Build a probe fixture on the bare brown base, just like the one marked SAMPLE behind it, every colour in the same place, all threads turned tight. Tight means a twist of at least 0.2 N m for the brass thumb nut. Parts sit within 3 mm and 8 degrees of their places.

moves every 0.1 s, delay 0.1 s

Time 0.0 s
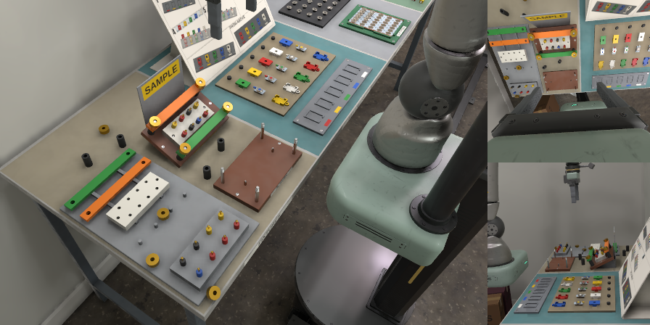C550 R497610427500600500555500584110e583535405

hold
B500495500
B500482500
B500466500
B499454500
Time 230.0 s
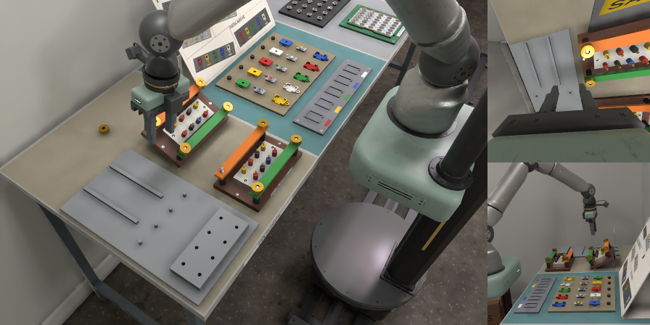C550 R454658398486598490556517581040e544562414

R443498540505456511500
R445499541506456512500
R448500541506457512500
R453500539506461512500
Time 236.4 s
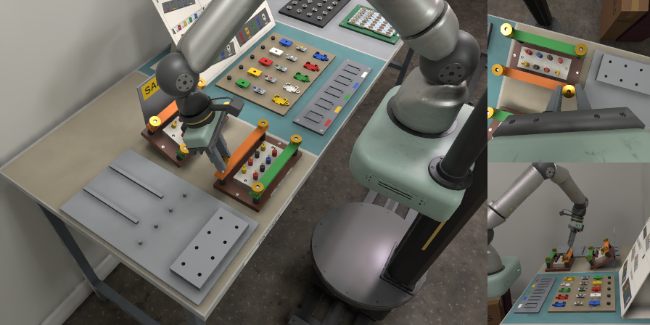C550 R492672389534594492477500403025e536570437

hold
hold
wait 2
R499501500
R499502500
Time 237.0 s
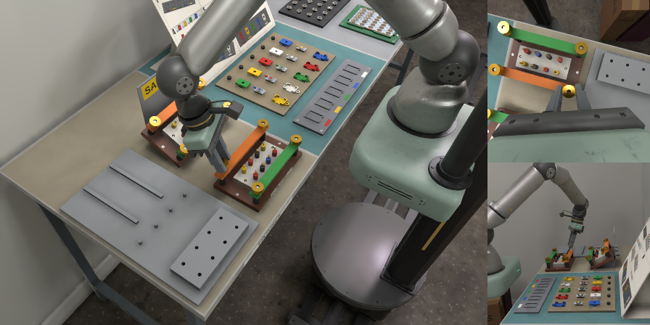C550 R491672389534594492476500403025e535570437

R499503500
R500503500
R500504500
R500504500
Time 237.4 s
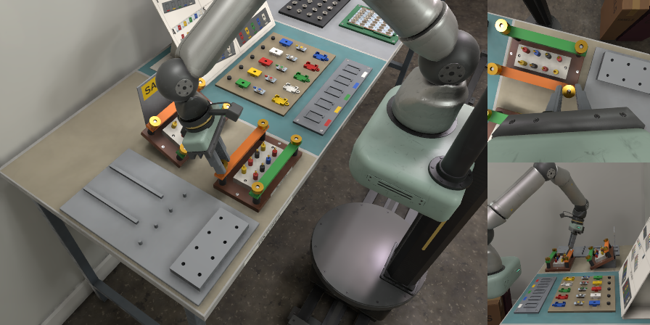C550 R491674389534594492476500403025e535571437

R500504500
R500504500
R500503500
hold
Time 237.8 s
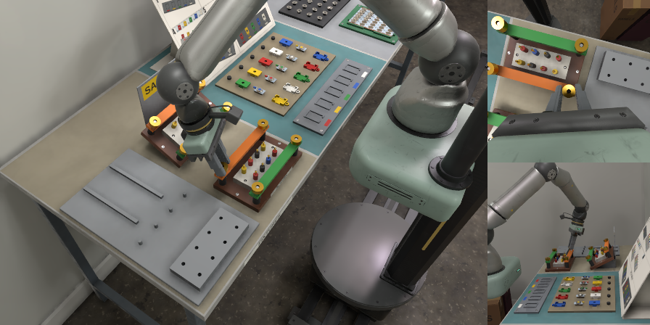C550 R491675388534594492476500403024e534572437

hold
R499502500502496510510
R498502501504492520500
R499502501504491523500
R498501500503490521500
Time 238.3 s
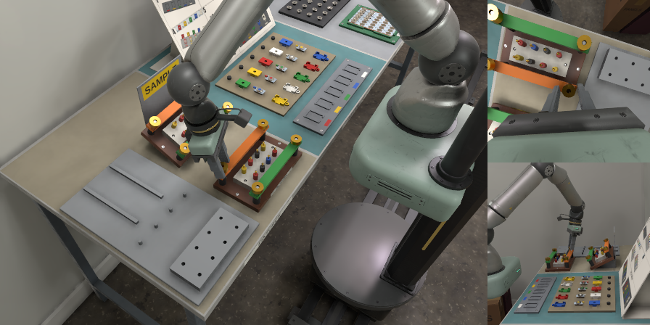C550 R491676389516599497484500401034e541563434

R499500500501487514500
R500499500500485505500
R499500500500490500500
R499501500500496500500
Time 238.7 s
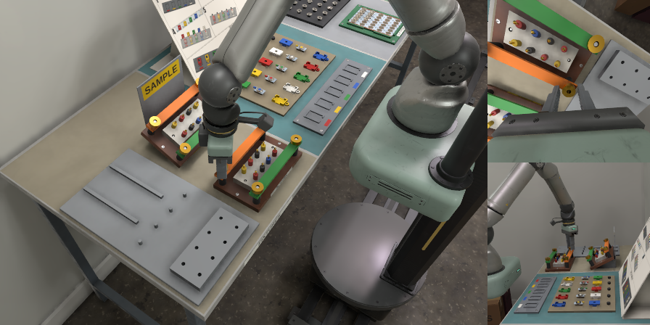C550 R490676389500600500501500400034e544560433

hold
hold
R501500500500525500485
R501500500500550500500
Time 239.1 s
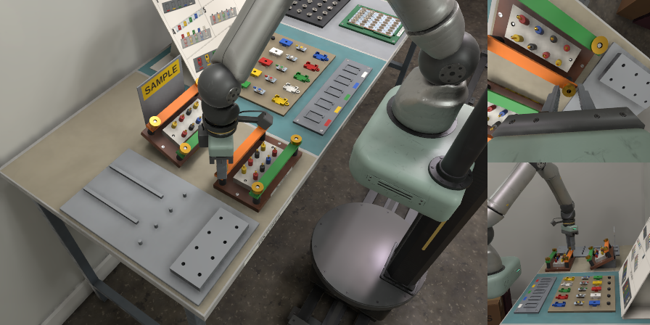C550 R490677389499600500500500400034e545559432

R500500499500559500500
R500500500500559500500
R500500500500559500500e508495479
R500500501499559500493
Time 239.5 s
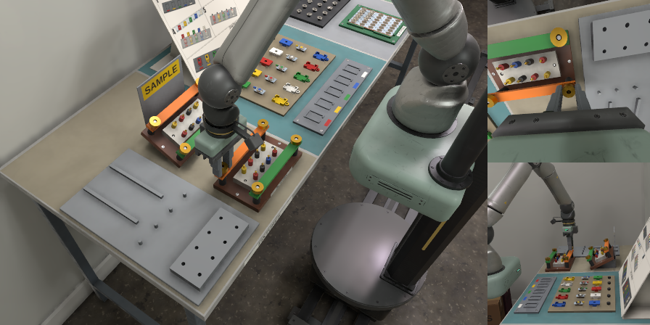C550 R490677389500600500423500437024e548557423

R500500501500559500504
R500500501500559500500
R500500501500559500500
R500500501500559500500
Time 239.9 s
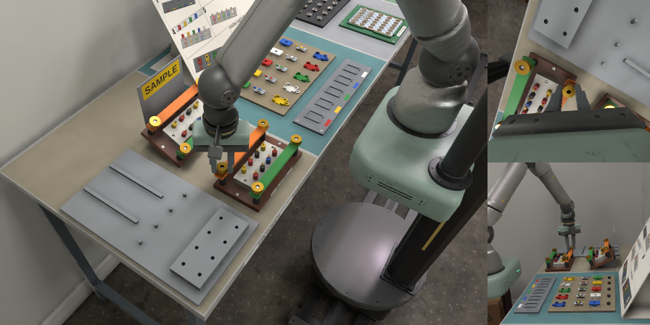C550 R490677389500600500402500521024e551556415

R500500501500559500500e507498479
R500500501500559500500
R500500501500559500500
R500500501500559500500
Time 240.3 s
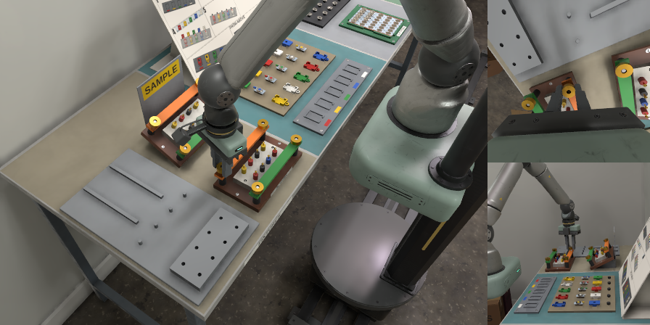C550 R490677389500600500456500590024e553555407

R500500500500559500500
R500500500500559500500
R500500500500559500500
R500500500500559500500
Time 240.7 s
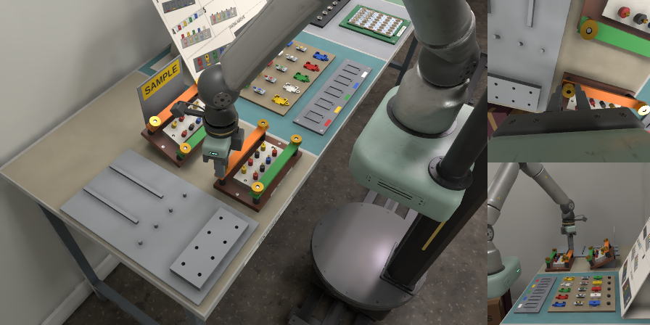C550 R490677389500600500532500595024e555556401

R500500500500559500500e507504479
R500500500500559500500
R500500500500558501500
R500500500500559501500
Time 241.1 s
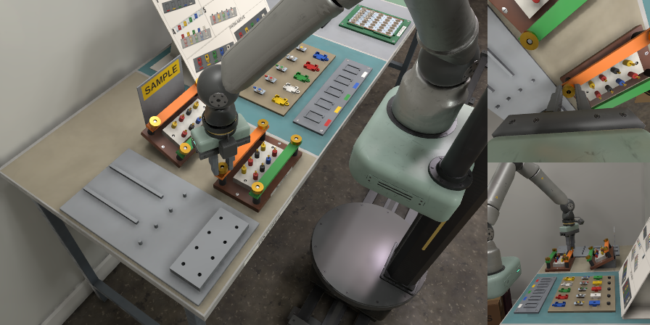C550 R490677389500600500597500524024e558558390

R500500500500559500500
R500500500500559500500
R500500500500559501500
R500500500500555501500e507510478
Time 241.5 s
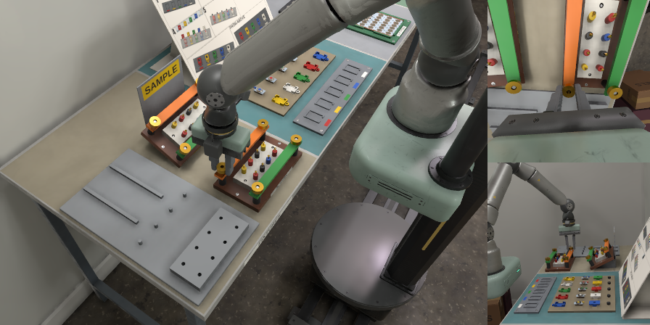C550 R490677389500600500579500439024e561562382

R500500500500534500500
R500500500500512500500
hold
hold
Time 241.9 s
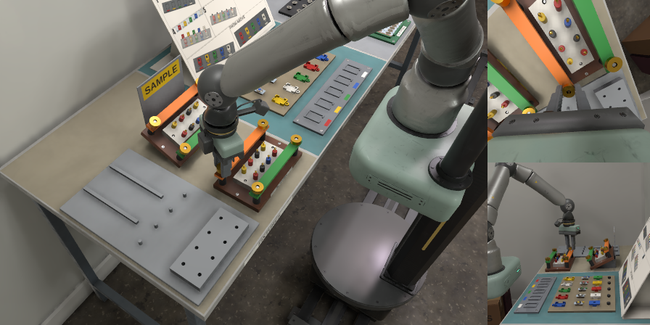C550 R490677389500600500547500412024e562563378

R500500500500474500510
R500500500500450500500
R500499501500441500500
R500500500500441500500
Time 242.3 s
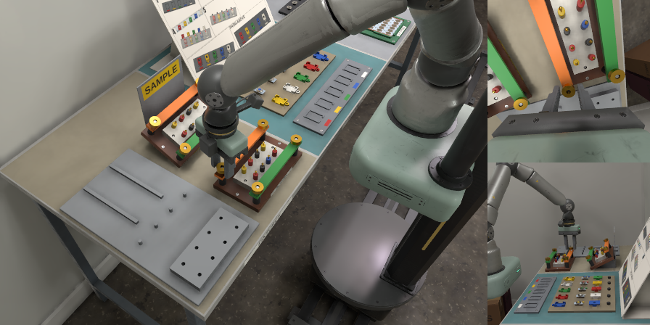C550 R490677389500600500583500444034e560560385

R500500500500441500500
R500500500500441500500
R500499500500441500500
R500500500500441500500
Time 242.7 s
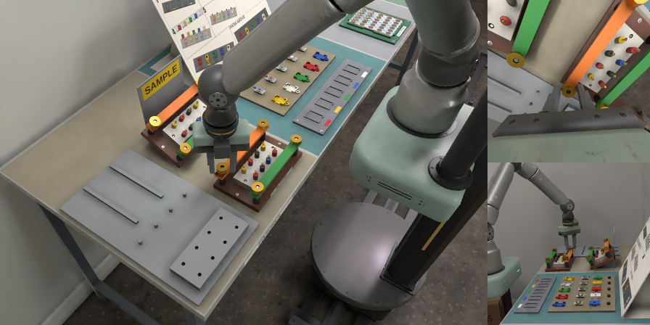C550 R490677389500600500596500530034e557557394

R500500500500441500500e495497516
R500500500500441500500
R500500500500441500500
R500500501500442500500
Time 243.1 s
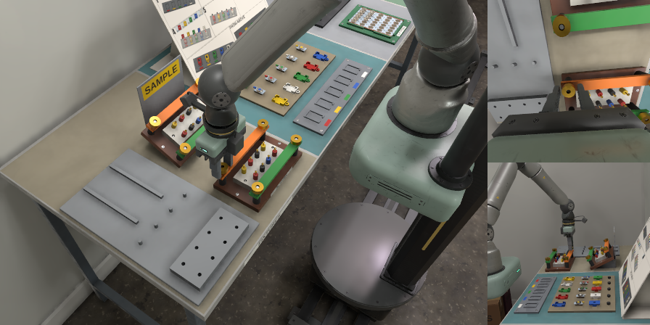C550 R490677389500600500536500593034e555556402

R500500500500441500500
R500500500501441500500
R500500500501441500500
R500500499500441500500
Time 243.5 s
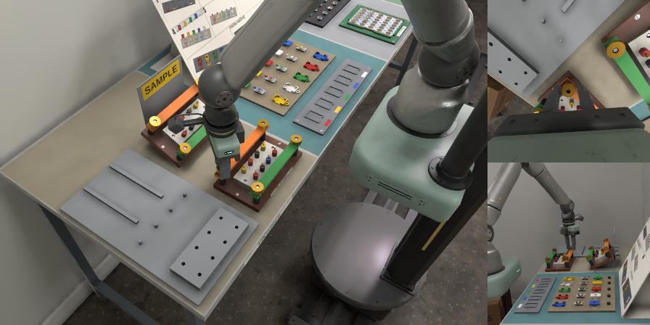C550 R490677389500600500460500592034e553555408

R500500500500441500500
R500500500500441500500e494501515
R500500500500441500500
R500500500500442500500
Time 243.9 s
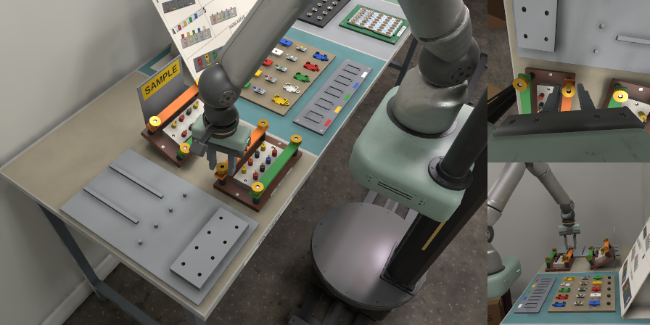C550 R490677389500600500403500525034e550556416

R500500501501442500500
R500500500501441500500
R500500500500441500500
R500501500500441500500
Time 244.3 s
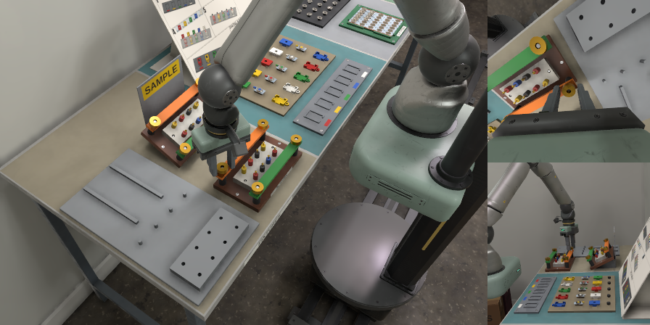C550 R490677389500600500427500432034e547558426

R500500500500441500500
R500500500500446500500
R500500500500467500500
R500500500500488500500
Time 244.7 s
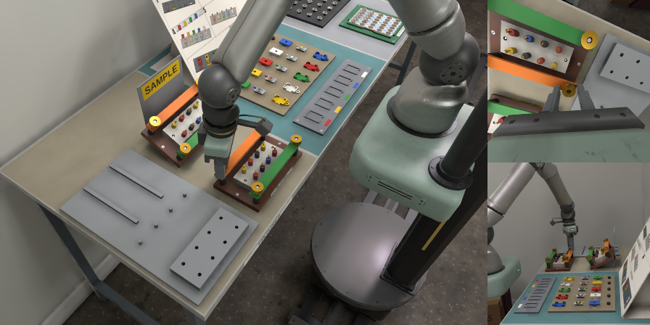C550 R490677389499600500500500400034e544560434

R500500499
hold
hold
hold
R500500500500525500486e504496488
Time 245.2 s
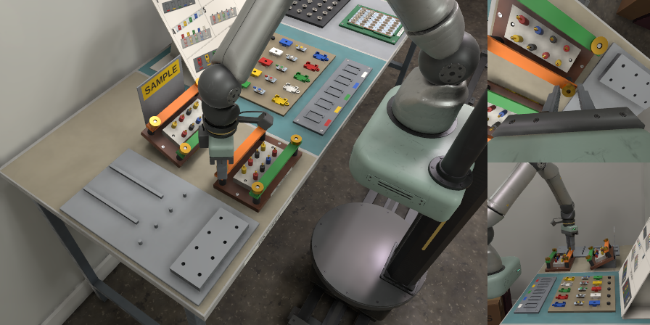C550 R490677389499600500504500400034e544560434

R500500500500550500500
R500500500500559500500
R500500500500559500500
R500500500500559500492
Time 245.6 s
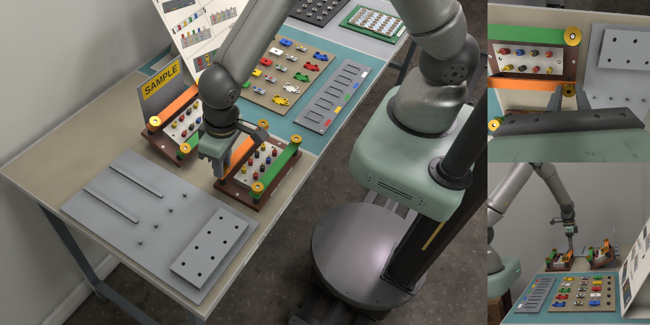C550 R490677389500600500448500415025e546558427

R500500500500559500500
R500500500500559500500
R500500500500559500500
R500500500500559500500e507497479
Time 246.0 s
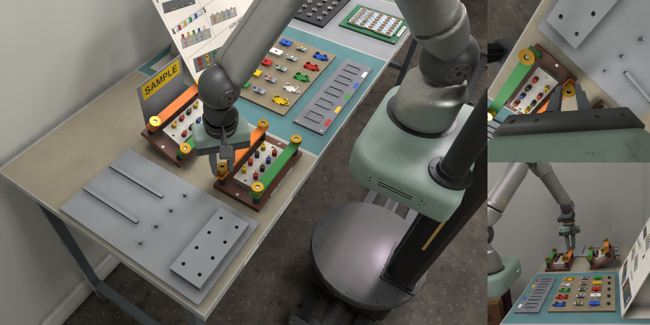C550 R490677389500600500400500499024e550556417

R500500500500559500500
R500500500500559500500
R500500500500559500500
R500500500500559500504
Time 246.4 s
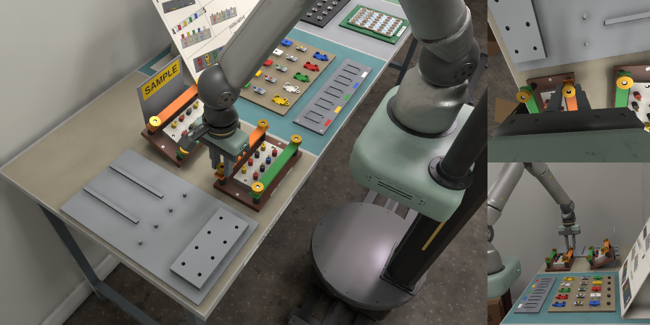C550 R490677389500600500437500578024e552555409

R500500500500559500500
R500500500500559501500
R500500500500558501500
R500500500500559500500e507503479
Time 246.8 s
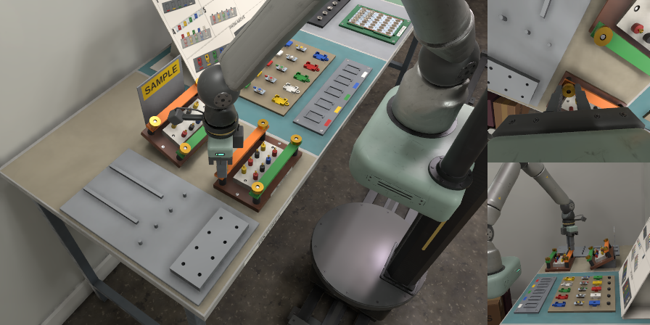C550 R490677389500600500521500598024e555556401

R500500500500559500500
R500500500500559500500
R500500500500559500500
R500500501500559500500
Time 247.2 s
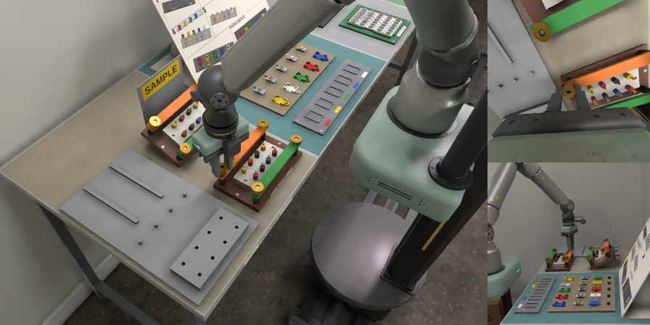C550 R490677389500600500590500545024e557558392

R500500501500559500500
R500500501500559500500e507508478
R500500500500559500500
R500500500500559500500
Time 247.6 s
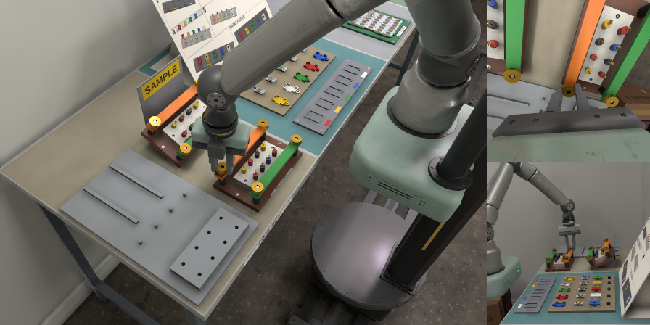C550 R490677389500600500591500458024e560561384

R500500501500555500500
R500500501501534500500
hold
hold
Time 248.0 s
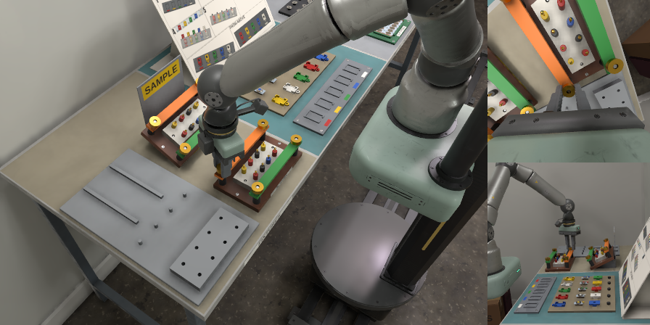C550 R490677389500600500548500412024e562564378

R500500500500500500500
hold
R500500500500496500510
R500500500500475500500
R500500501500453500500
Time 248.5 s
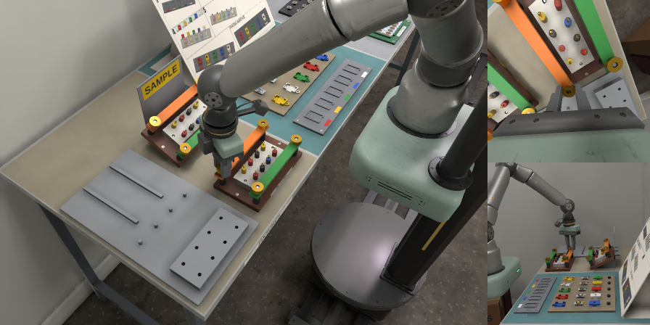C550 R490677389500600500554500416034e561563380

R500500501500443500500
R501500500500441500500
R500499499500441500500
R500500500500441500500e495494517
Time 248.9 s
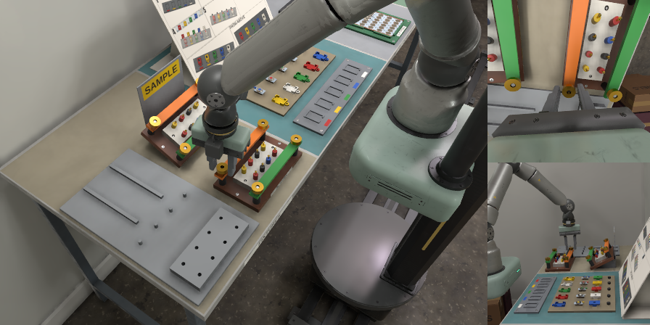C550 R490677389500600500599500485034e559559389

R500500500500441500500
R500500500500441500500
R500500500500441500500
R500500500500441500500
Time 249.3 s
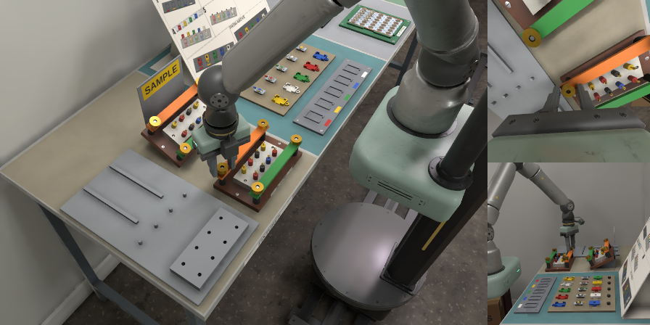C550 R490677389500600500573500568034e556557397

R500500500500441500500
R500500500500441500500
R500500500500441500500
R500500500500441500500
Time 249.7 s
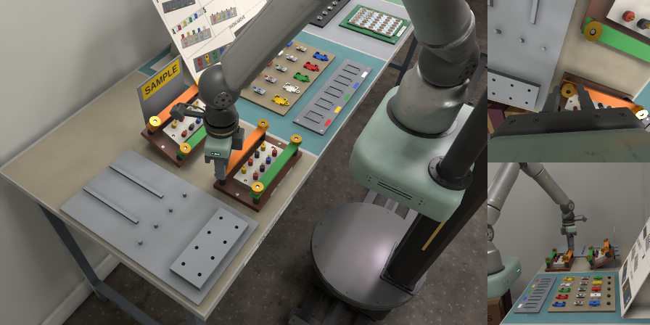C550 R490677389500600500504500600034e554556404

R500500500501441500500e495500514
R500500500501441500500
R500500500500441499500
R500500501500442499500
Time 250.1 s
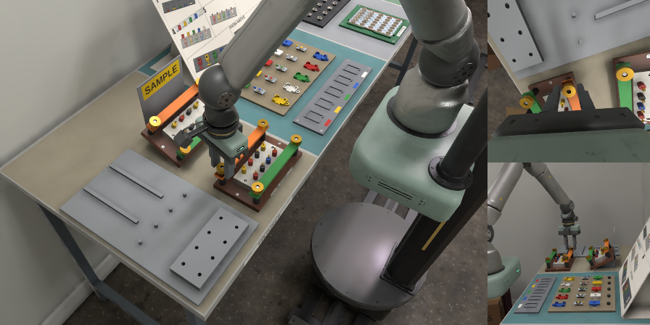C550 R490677389500600500417500556034e551556414

R500500500500441500500
R500500499500441500500
R500500500500441500500
R500500500500441500500e495503516
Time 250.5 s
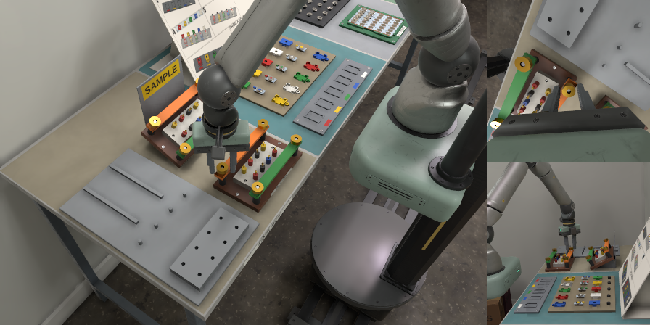C550 R490677389500600500402500481034e549557420

R500500500500441500500
R500500500500441500500
R500500501500441500500
R500501500500445500500
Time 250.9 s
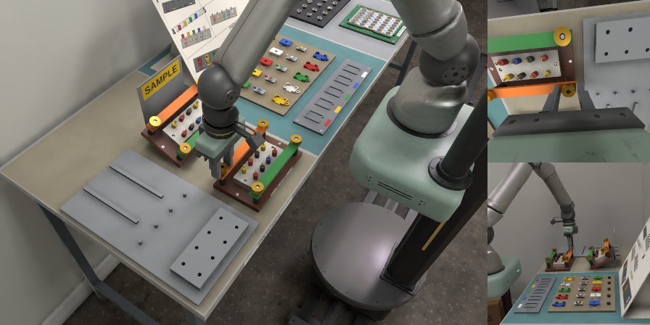C550 R490677389500600500464500407034e545559430

R500501500500466500500
R500500500
R500500500500499500500
hold
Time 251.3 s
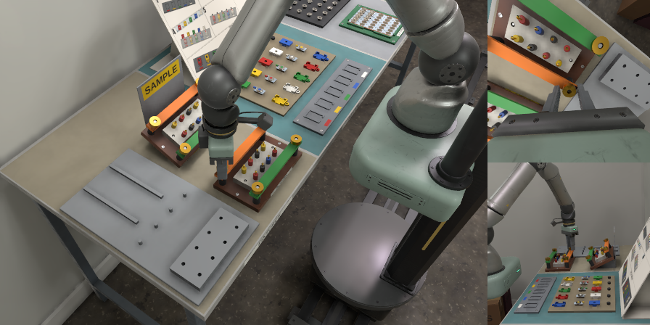C550 R490677389500600500504500400034e544560433

R500500500500504500486
R501500500500525500500
R500500500500547500500
R500500500500558500500
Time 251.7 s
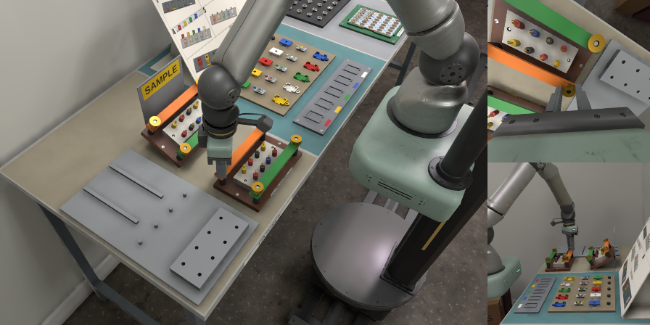C550 R490677389500600500479500402025e545559430

R500500500500560500500
R500500500500559500500
R500500500500559500490e508494478
R500500500500559500500
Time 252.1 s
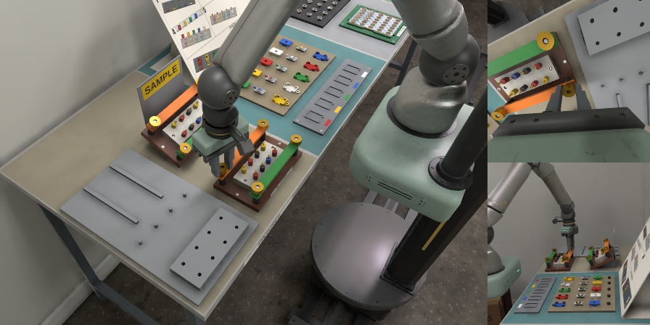C550 R490677389500600500410500456025e548557421

R500500500500559500500
R500500500500559500500
R500500500500559500500
R500500500500559500500
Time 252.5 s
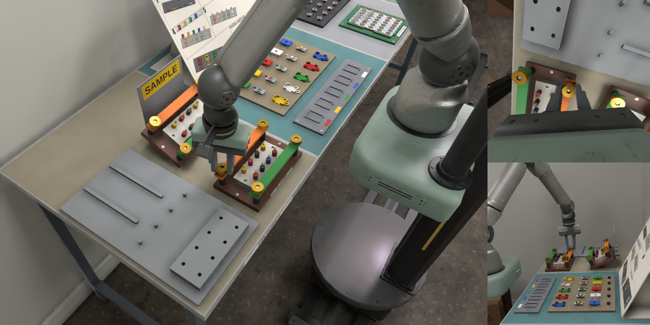C550 R490677389500600500405500532025e550556415

R500500500500559500500
R500500500500559500500
R500500500500559500500
R500500500500559500500e507502479
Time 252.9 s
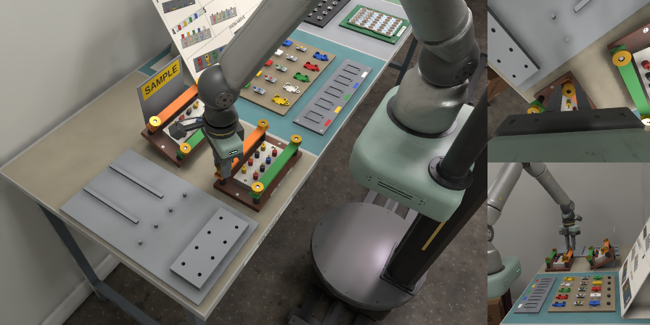C550 R490677389500600500466500594025e553556407

R500500500500559500500
R500500500500559500500
R500500501500559500500
R500500501500558500500
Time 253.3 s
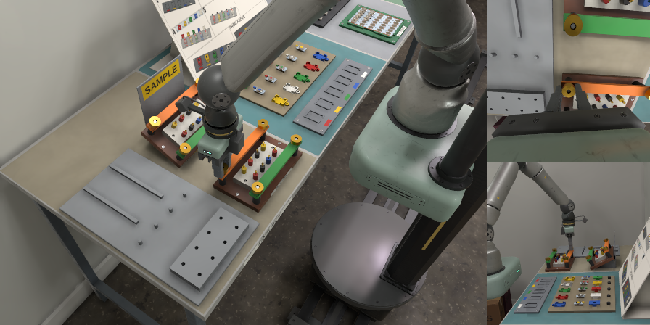C550 R490677389500600500552500585025e556557399

R500500501500559500500
R500500501501559500500
R500500501501559500500e507507476
R500500501500559500500
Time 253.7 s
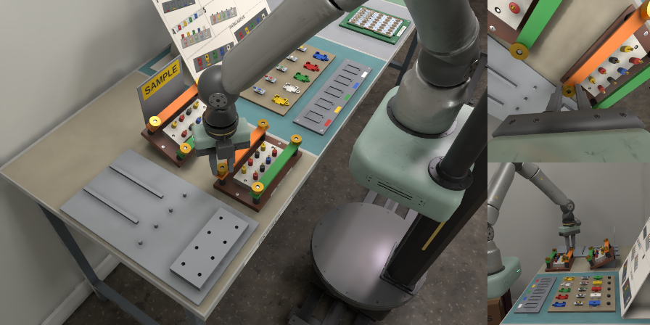C550 R490677389500600500600500502025e559559388

R500500501500559500500
R500500501500559500500
R500500501501555500500
R500500501501534500500
